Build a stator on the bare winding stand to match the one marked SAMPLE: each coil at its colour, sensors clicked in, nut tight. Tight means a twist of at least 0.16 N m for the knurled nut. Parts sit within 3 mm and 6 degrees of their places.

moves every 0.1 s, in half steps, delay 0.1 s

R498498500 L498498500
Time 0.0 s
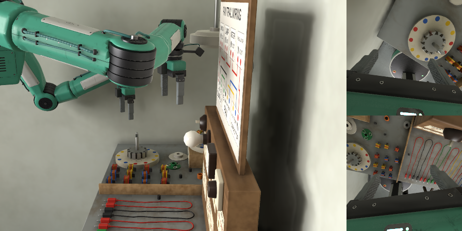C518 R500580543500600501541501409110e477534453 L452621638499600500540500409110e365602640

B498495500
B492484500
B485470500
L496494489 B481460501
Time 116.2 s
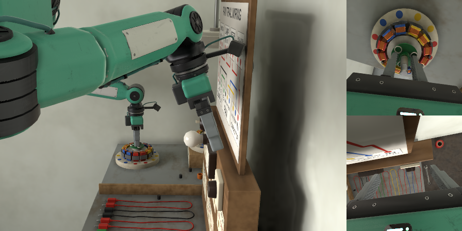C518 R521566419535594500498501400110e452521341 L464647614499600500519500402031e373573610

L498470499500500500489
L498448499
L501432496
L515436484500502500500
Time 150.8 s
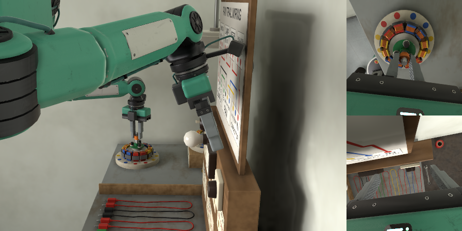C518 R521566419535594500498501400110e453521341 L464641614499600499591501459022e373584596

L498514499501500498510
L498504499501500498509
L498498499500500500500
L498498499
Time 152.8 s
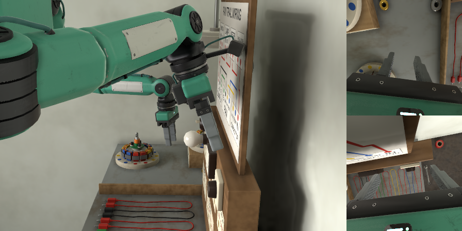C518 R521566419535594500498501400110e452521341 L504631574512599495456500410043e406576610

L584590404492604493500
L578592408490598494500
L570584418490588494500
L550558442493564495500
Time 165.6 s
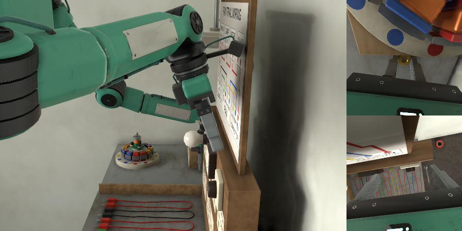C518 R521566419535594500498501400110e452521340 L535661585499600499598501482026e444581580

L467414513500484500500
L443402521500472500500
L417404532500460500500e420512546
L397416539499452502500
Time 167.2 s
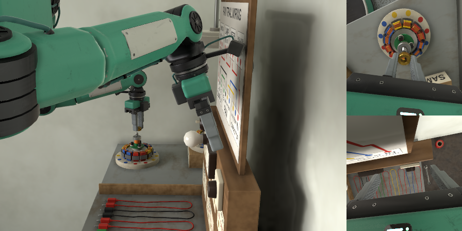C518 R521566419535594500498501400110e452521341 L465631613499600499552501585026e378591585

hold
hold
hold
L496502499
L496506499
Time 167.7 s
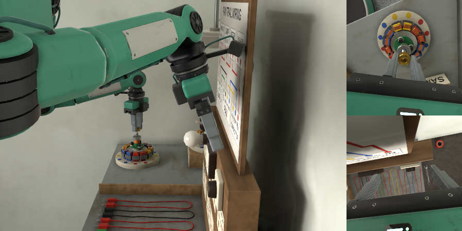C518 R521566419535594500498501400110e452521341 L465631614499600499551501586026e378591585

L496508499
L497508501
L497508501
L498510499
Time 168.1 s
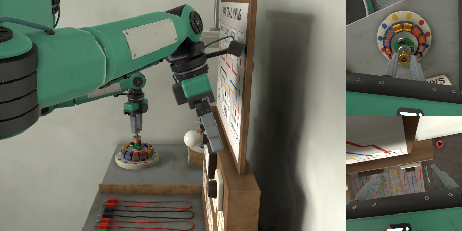C518 R521566419535594500498501400110e452521341 L464633614499600499552501586026e377591584

L498510499
L498510499
L498510499
L498508499
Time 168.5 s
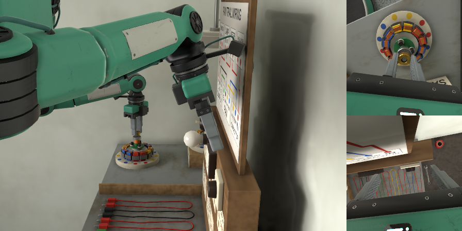C518 R521566419535594500498501400110e452521341 L465636614499600499551501586026e377591583

L498498499
hold
hold
hold
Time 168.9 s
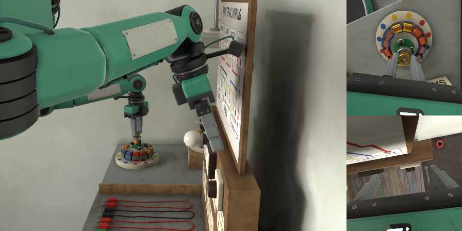C518 R521566419535594500498501400110e452521341 L465636614499600499551501586026e377591583

hold
hold
L498498499500546500500
L499500497500592500500
L497500497499608502500
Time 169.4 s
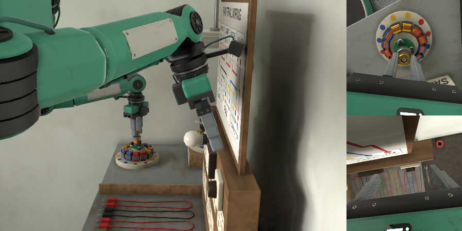C518 R521566419535594500498501400110e452521341 L465636614499600499563501578026e376590586

L497500497499608502500e485444584
L497500497499608502500
L497500497499608502500
L497500497499608502500
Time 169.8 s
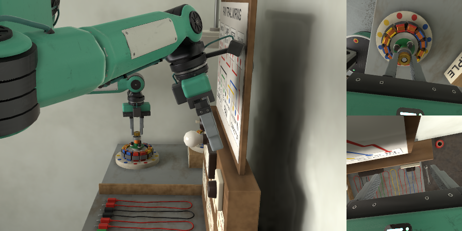C518 R521566419535594500498501400110e452521341 L465636614499600500600501506026e372578604

L495500496499610502500
L494498498499608502500
L494498498499608502500
L494498498499608502500
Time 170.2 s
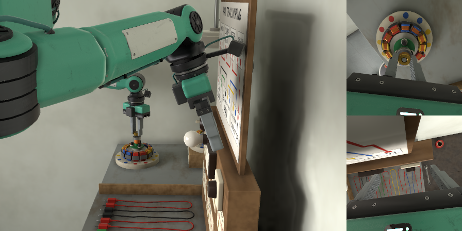C518 R521566419535594500498501400110e452521341 L465636615499600500572501431026e373564618

L496498499500608500500
L496498499500608500500
L496498499499610502500
L496498499499608502500
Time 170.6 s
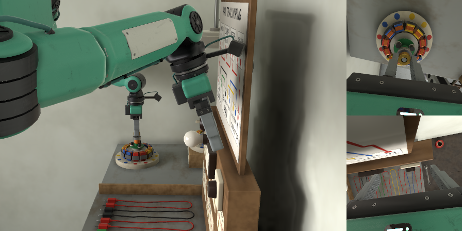C518 R521566419535594500498501400110e452521341 L465636615500600500498500400026e377550630

L496498499500608500500
L496498499500608500500
L496498499500608500500
L496498499500608500500
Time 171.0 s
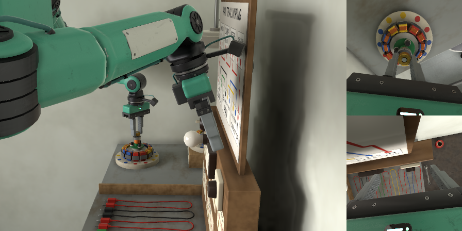C518 R521566419535594500498501400110e452521341 L465636615500600500424500435026e385538637

L496498499502608501500
L498498499502610501500e522480509
L498498499500608500500
L498498499500608500500
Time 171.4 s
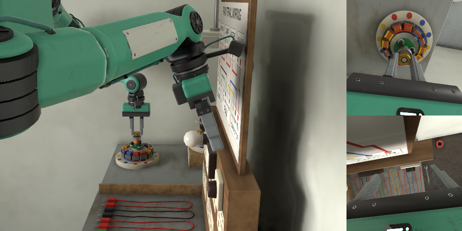C518 R521566419535594500498501400110e452521341 L465636615500600501401500513026e391529640

L498498499500610500500
L498498499500608500500
L498498499500600500500
L498498499500562500500
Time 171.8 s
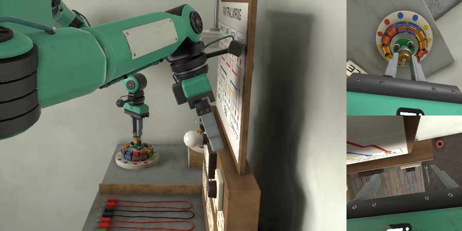C518 R521566419535594500498501400110e452521341 L465636615500600500442500582026e395525642

L498498499500522500500
hold
hold
L498498499500500500510
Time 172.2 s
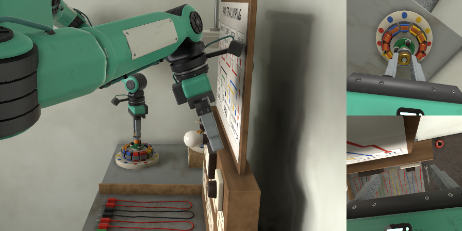C518 R521566419535594500498501400110e452521341 L466636615500600501467500594026e396524642

L498498499500500500509
hold
hold
L498498499500492500500
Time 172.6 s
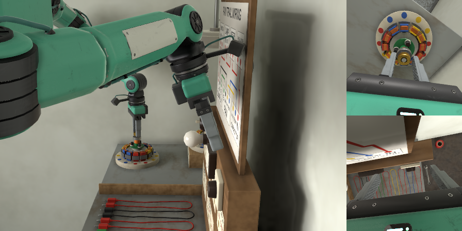C518 R521566419535594500498501400110e452521341 L465636615500600500467499594035e396524642

L498496499500450500500
L496496499500406500500e487518495
L496496499500386500500
L496498499502382501500
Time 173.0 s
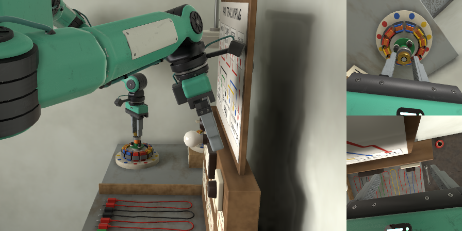C518 R521566419535594500498501400110e452521341 L465635615500600500435500576035e395525642

L498498499502384501500e480532490
L498498499500384500500
L496498499500384500500
L497498497502382501500e470544482
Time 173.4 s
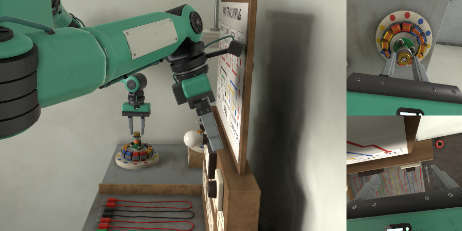C518 R521566419535594500498501400110e452521341 L465635615499600500400499497035e390530640

L497498497502382501500
L496498499502382501500
L496498499502384501500e467558470
L499498497501384498500
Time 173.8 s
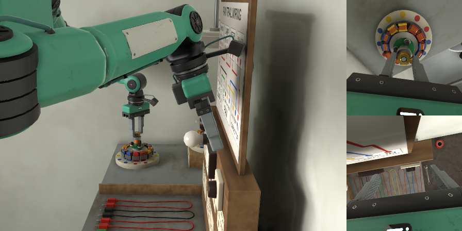C518 R521566419535594500498501400110e452521341 L465635615499600500441499420035e384539636

L499498497501382498500
L499500497502384501500
L499500497502384501500
L499498497500384500500
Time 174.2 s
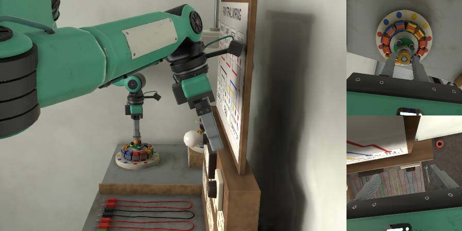C518 R521566419535594500498501400110e452521341 L464636615499600500526500403035e376553627

L499498497500384500500
L498498499502382501500
L500498500503382499500
L501498498501384498500
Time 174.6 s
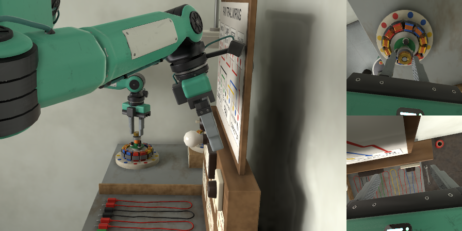C518 R521566419535594500498501400110e452521341 L464636614498600499592501461035e372568614

L501500498500384500500
L498500499502392501465
L498498499502434501500
L498498499502478501500
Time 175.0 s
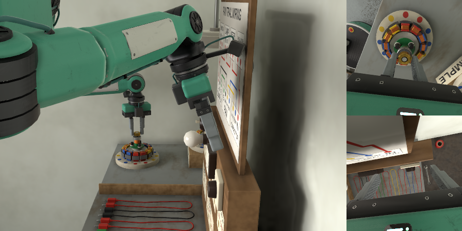C518 R521566419535594500498501400110e452521341 L465636614499600499589501545026e373583597

hold
L496498499500510500500
L496498499500550500500
L496498499500594500500
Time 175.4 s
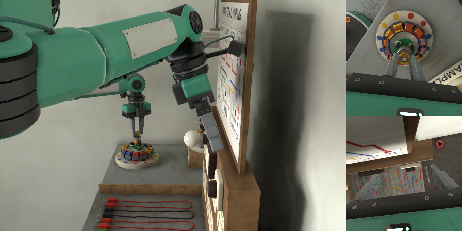C518 R521566419535594500498501400110e452521341 L465636614499600499586502551025e373584596

L496498499498614499500e495434584
L496498499497618501500
L496498500499618502500
L496498499500618500500
